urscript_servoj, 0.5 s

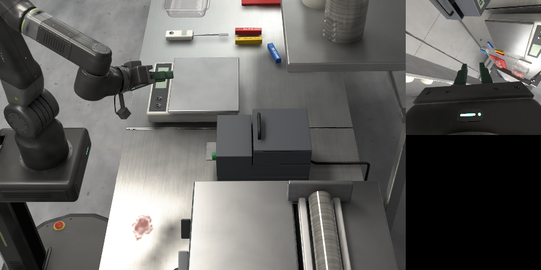R joints 27 3 103 72 62 43, 466 -20 307, 72 57 -39, -67 44 -60, 28. Torso joints 488. Camera 670 -1270 1303, -6 72 -70, 100 4 -5
servoj([0.4718, 0.0451, 1.8035, 1.2593, 1.0760, 0.7517])
rq_move(190)
set_torso([0.488])

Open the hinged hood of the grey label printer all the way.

servoj([0.3731, 0.2766, 1.6490, 1.2275, 0.7883, 0.5170])
